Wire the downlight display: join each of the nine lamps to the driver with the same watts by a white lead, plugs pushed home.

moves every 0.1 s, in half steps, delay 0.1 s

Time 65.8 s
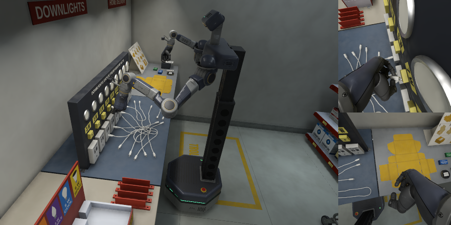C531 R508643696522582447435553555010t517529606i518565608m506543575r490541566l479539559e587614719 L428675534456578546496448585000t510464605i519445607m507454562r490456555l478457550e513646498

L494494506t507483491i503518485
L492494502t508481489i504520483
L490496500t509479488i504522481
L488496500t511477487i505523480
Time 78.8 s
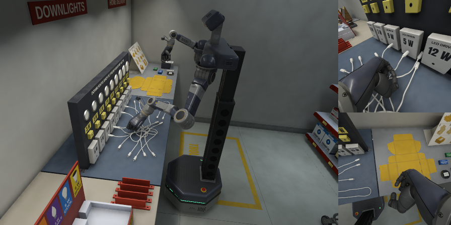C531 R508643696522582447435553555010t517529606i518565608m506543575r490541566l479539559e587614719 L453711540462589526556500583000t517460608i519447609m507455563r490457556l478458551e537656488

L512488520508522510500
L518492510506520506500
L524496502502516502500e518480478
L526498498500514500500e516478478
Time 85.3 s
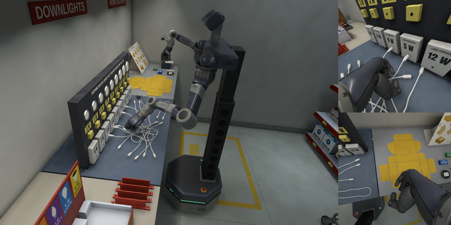C531 R508643696522582447435553555010t517529606i518565608m506543575r490541566l479539559e587614719 L451709537462589527558500582011t518471607i517435608m507457574r490460566l479461560e536654487

L500500500
hold
hold
L502498502502498498500t499508500i499491500
L500496504504494498500t498516504i498483505
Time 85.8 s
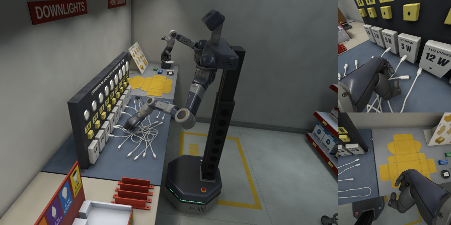C531 R508643696522582447435553555010t517529606i518565608m506543575r490541566l479539559e587614719 L450709537462588527557500582011t518472607i517435608m507457574r490460566l479461560e536655487

L500494508504490496500t497518512i498478516
L498494512504488494500t498518516i499485516
L498492514506488492500t500512512
L498492514506488494500t502505505i500498502
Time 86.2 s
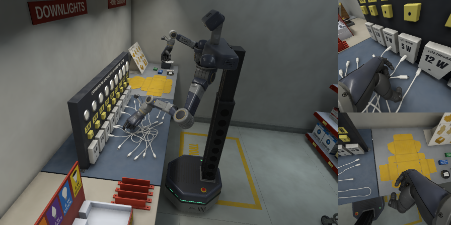C531 R508643696522582447435553555010t517529606i518565608m506543575r490541566l479539559e587614719 L449708540463589527551495586046t515494622i515410624m507457574r490460566l479461560e533656490

L498492514506488494500t500502501
L498492514506486494500t500501500
L498492514506486494500t499501500
L500492514506488494500
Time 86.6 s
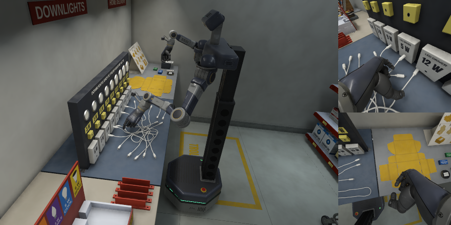C531 R508643696522582447435553555010t517529606i518565608m506543575r490541566l479539559e587614719 L448706543465589527542489590050t516498624i515409625m507457574r490460566l479461560e528658495

L498492514508488494500
L498494514508488494500
L500494510506490496500
L500496506504494496500
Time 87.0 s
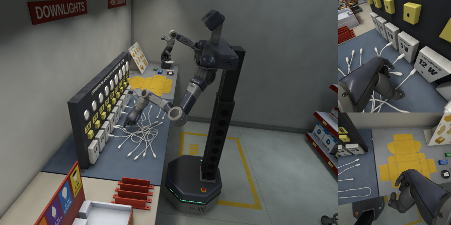C531 R508643696522582447435553555010t517529606i518565608m506543575r490541566l479539559e587614719 L448705546466589529533482593050t515498624i515409625m507457574r490460566l479461560e525659498

L500496502
hold
hold
hold
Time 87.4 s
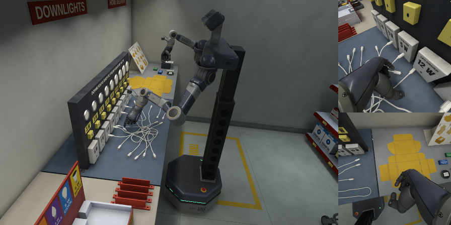C531 R508643696522582447435553555010t517529606i518565608m506543575r490541566l479539559e587614719 L448705547467590530531481593050t515498624i515409625m507457574r490460566l479461560e525658499

L490508502e488494504
L480518506
L482526506
L488530504
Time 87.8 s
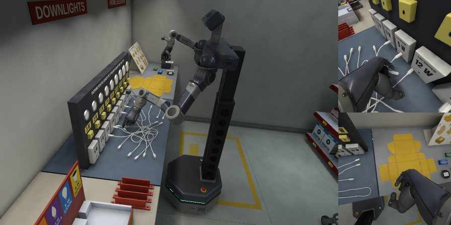C531 R508643696522582447435553555010t517529606i518565608m506543575r490541566l479539559e587614719 L444708548467590529531481593050t515498624i515409625m507457574r490460566l479461560e522658500

L494526502
L500518500
L510510506
L518502514
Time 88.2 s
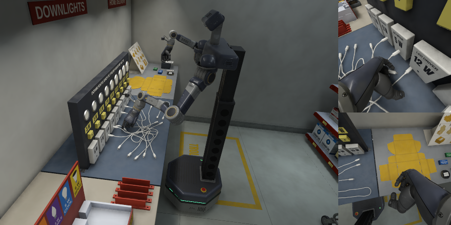C531 R508643696522582447435553555010t517529606i518565608m506543575r490541566l479539559e587614719 L444713549467590530531481593050t515498624i515409625m507457574r490460566l479461560e523660502

L522498522e496502506
L524494524e494500506
L518480516e494496502
L510466502498504502500
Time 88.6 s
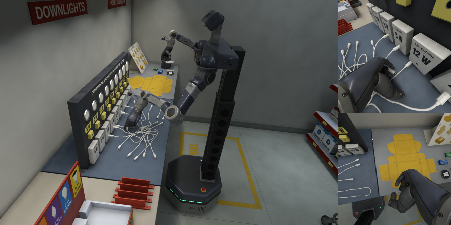C531 R508643696522582447435553555010t517529606i518565608m506543575r490541566l479539559e587614719 L448711554467590530531481593050t515498624i515409625m507457574r490460566l479461560e522660503

L504472486496516504500
L504488476496526504500
L504498472496532506500
L504500470494536508500e535482453
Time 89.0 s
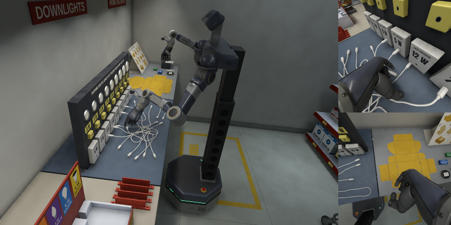C531 R508643696522582447435553555010t517529606i518565608m506543575r490541566l479539559e587614719 L449707550469589532547485587050t515498624i515409625m507457574r490460566l479461560e527658496

L506502470494538508500e535476451
L506504470494538508500e537474455
L506504470496536508500e539474457
L506502470496536510500e537470459
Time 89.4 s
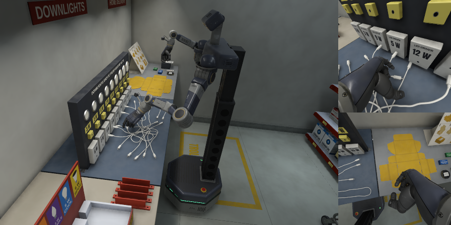C531 R508643696522582447435553555010t517529606i518565608m506543575r490541566l479539559e587614719 L450708544473589536570492571050t515498624i515409625m507457574r490460566l479461560e535653486

L506502470498536510500
L504502472498536508500
L504502476498530508500
L504502480500524506500
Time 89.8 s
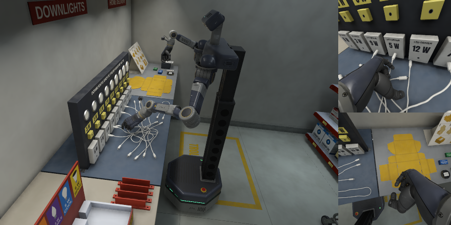C531 R508643696522582447435553555010t517529606i518565608m506543575r490541566l479539559e587614719 L451709538477589541586499550050t515498624i515410625m507457574r490460566l479461560e542646478

L502500488500514504500
Li500499500
hold
Li500498500
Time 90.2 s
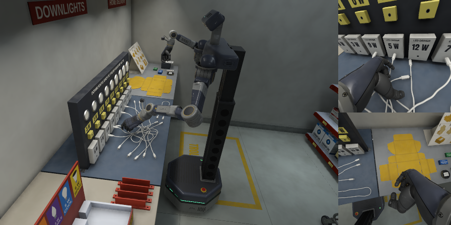C531 R508643696522582447435553555010t517529606i518565608m506543575r490541566l479539559e587614719 L451709537479588542589500545049t515498624i515410625m507457574r490460566l479461560e543643477

Lt500498499i500502497
L500500502t501492494i501511483
L498502504t501488485i501511483
L498504506t500490484i501509488
L496506508500502500500t500491489i501510497
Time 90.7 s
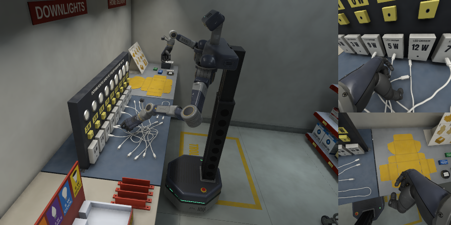C531 R508643696522582447435553555010t517529606i518565608m506543575r490541566l479539559e587614719 L451709538478588542589500545032t516486614i516422609m507457574r490460566l479461560e542644477

L496506510t501490495i501510499
L496506510500502500500t501490498i500505499
L496506508500502500500t501491499i500505500
L496506508t499503499i500502499r500500499l500500499
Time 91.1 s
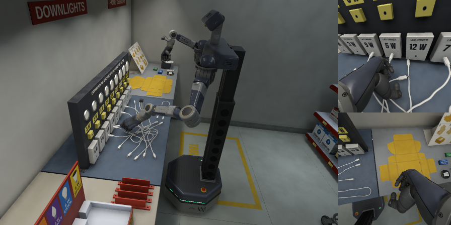C531 R508643696522582447435553555010t517529606i518565608m506543575r490541566l479539559e587614719 L449711540479588542590500544016t517475606i517432607m507457574r490460566l479461560e540645479

L496506510500502500500t500504500i501503500r500499500l500499500
L494506510t501500500i500501500r500499500l500499500e484498506
L494506508500502500500r500500501
L496508508500502500500t501496500
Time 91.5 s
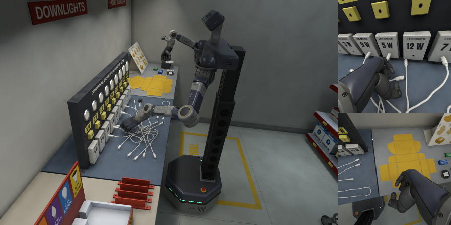C531 R508643696522582447435553555010t517529606i518565608m506543575r490541566l479539559e587614719 L448713542480588542591500542015t517476606i518435607m507457574r490459566l479460560e537645480

L496508508t499499500i500502500r500501500l500501500
L496510508500502500500t500497499i501505499m500500498r500500498l500500499
L498518504t500499500i500501500m499500500r500500499l500501500
L500524502t500496499i500502499m500500499r500500499l500500499
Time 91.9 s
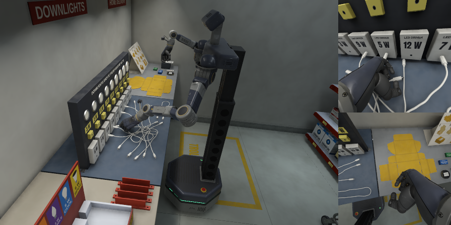C531 R508643696522582447435553555010t517529606i518565608m506543575r490541566l479539559e587614719 L446715544481588543591500541010t517472606i518438607m507457573r490460565l479461559e536647482

L502524500t500499501i499497501m500500501r500500501l500500501
L502518498
L502510498
hold
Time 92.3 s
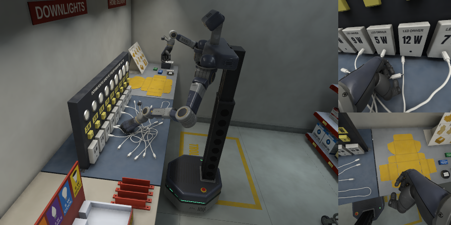C531 R508643696522582447435553555010t517529606i518565608m506543575r490541566l479539559e587614719 L446719544481588542591500541010t517471607i517435608m506457574r490460566l478461560e536650483

hold
Lt500501500
Lt500495500i501505500
hold
Li501505500
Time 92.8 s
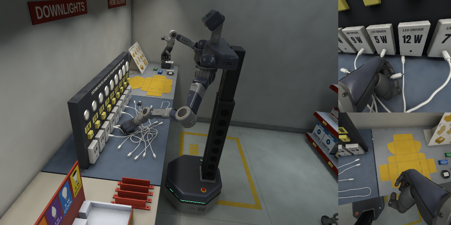C531 R508643696522582447435553555010t517529606i518565608m506543575r490541566l479539559e587614719 L446719544481589542591500541007t518469607i518437608m506457574r490460566l478461560e536650483

Li501505500
Li501505500
Lt500499498i500505497r500500499l501500499
Lt501486492i502515491m500500498r500500497l501500497
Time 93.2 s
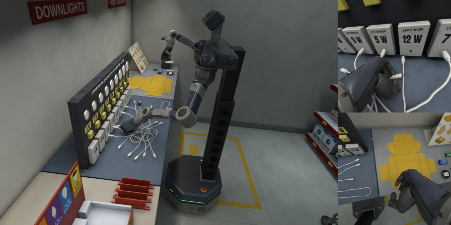C531 R508643696522582447435553555010t517529606i518565608m506543575r490541566l479539559e587614719 L446719544481589542591500541002t518466607i519442609m506457574r490460566l478461560e536650483

Lt503476484i505523483m500500497
L508494500t504473482i505524482m500500497r500500497l501500497
L512480498t504473481m500500497r500500497l501500497
L516460496502498500500i505524481m500500497r500500497e506476482
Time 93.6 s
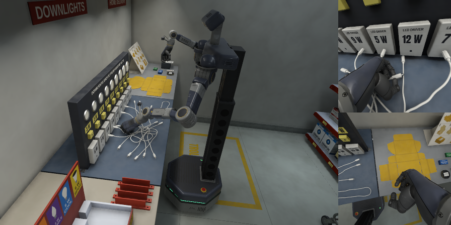C531 R508643696522582447435553555010t517529606i518565608m506543575r490541566l479539559e587614719 L447719544481589542591500541000t517465606i519444607m506457571r490460563l479461557e537649482

L522440494502494498500t504476484i505522484m500500497r500500497l500500498e506466476
L520434492504488494500t503481488i504519488m500500497r500500497l500500498e504468480
L510440490506478490500t502485491i503515491m500500497l500500498e494474488
L504450490508472486500t503483489i504517489m500500497r500499497l500499498
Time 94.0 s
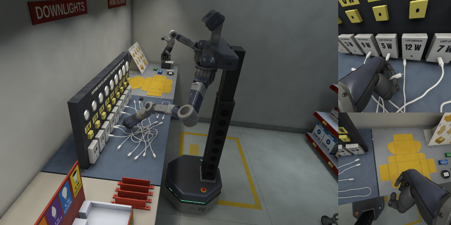C531 R508643696522582447435553555010t517529606i518565608m506543575r490541566l479539559e587614719 L451706542480588543588496547000t517465606i519444608m507457567r490460559l479461554e538643478

L498458490508468486500t503480487i504519487m500500497l500499498
L496462488510468486500
L496464488512466486500t502485491i503515491m500499498r500499498l500499498e480492506
L496462486512466486500t502487493i503513492l500499499e478488506
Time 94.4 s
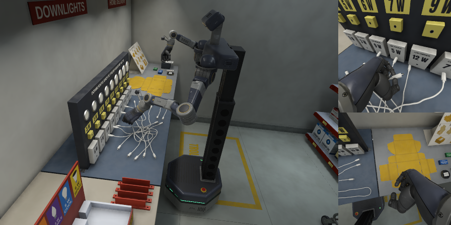C531 R508643696522582447435553555010t517529606i518565608m506543575r490541566l479539559e587614719 L450697540479587544573484566000t517465606i519444608m507456563r490459557l479460551e534641479

L496462486512466486500m500499499r499499499e480492506
L496462486514466488500i503513492r499498500l500499500e482494506
L494464486514466490500e484494506
L494464488516466490500e484496506
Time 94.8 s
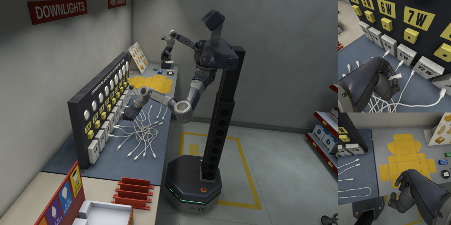C531 R508643696522582447435553555010t517529606i518565608m506543575r490541566l479539559e587614719 L449689537475585547551470580001t517465606i519444608m507455562r490457556l478458551e531639480

L496462488516466492500e486496506
L496462486516468492500e488496506
L494462486516468494500e488496506
L492464488516468494500e486496506
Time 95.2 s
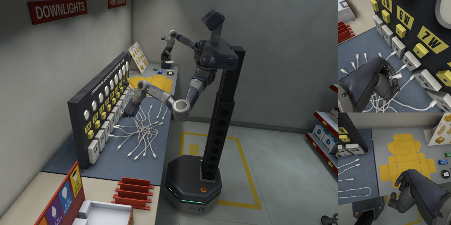C531 R508643696522582447435553555010t517529606i518565608m506543575r490541566l479539559e587614719 L447681535468580550528457586001t517465606i519444608m507455562r490457556l478458551e528639481

L488468490516470496500e484496508
L480476494512476498500
L468486495508484498500
L464494499
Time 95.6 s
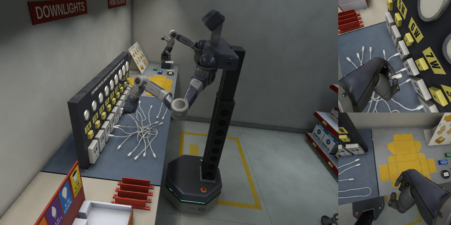C531 R508643696522582447435553555010t517529606i518565608m506543575r490541566l479539559e587614719 L443675533460576551509448585001t517465606i519444608m507455562r490457556l478458551e524638483

L470500502502498500500
L482500500
L494500500
hold
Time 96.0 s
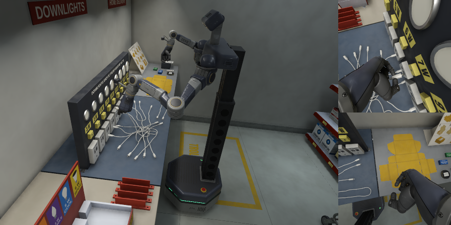C531 R508643696522582447435553555010t517529606i518565608m506543575r490541566l479539559e587614719 L437675534459576551507447584001t517465606i519444608m507455562r490457556l478458551e521637485

hold
L502498498
L496498498
L488498498500498498500
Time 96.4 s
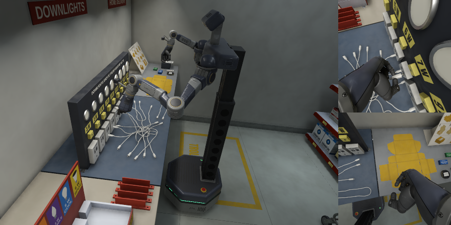C531 R508643696522582447435553555010t517529606i518565608m506543575r490541566l479539559e587614719 L437675534459576551507447584001t517465606i519444608m507455562r490457556l478458551e521637485

L482500498500498496500
L482500498500498496500e478482510
L484498498500498496500e482484508
L486498498
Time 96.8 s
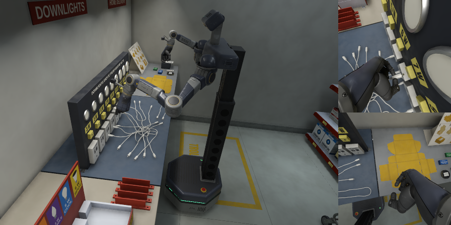C531 R508643696522582447435553555010t517529606i518565608m506543575r490541566l479539559e587614719 L432675533460577551505447584001t517465606i519444608m507455562r490457556l478458551e517635487

L490498500
L494498500
L498496500
hold
